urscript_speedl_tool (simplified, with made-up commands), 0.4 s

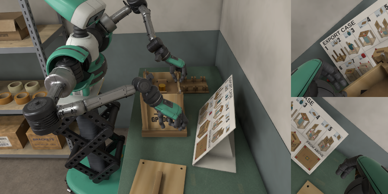R 65 618 691, 0 100 0, 99 0 -12, 50, tips 15 15 124, 24 79 125, 6 79 126, -10 41 66, -21 40 59. L 136 636 1070, 8 100 -1, -99 8 10, 8, tips 15 -34 124, 24 -57 126, 6 -57 126, -10 -43 56, -22 -42 51. Base. Camera 899, -3 57 82, 100 6 0

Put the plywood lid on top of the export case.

right: speedl(in_tool([-0.080, -0.051, 0.196, -0.01, 0.00, 0.09]), a=5)
right: rq_move(122)
right: set_thumb([0.000, 0.000, 0.000])
right: set_index([0.000, 0.000, 0.000])
right: set_middle([0.000, 0.000, 0.000])
right: set_ring([0.000, 0.000, 0.000])
right: set_little([0.000, 0.000, 0.000])
left: speedl(in_tool([-0.170, 0.065, -0.083, -0.05, 0.02, 0.73]), a=5)
left: rq_move(148)
left: set_thumb([0.000, 0.033, 0.000])
left: set_index([0.000, -0.033, 0.000])
left: set_middle([0.000, -0.033, 0.000])
left: set_ring([0.001, 0.005, 0.021])
left: set_little([0.001, 0.005, 0.014])
set_base([0.000, 0.000, 0.000])
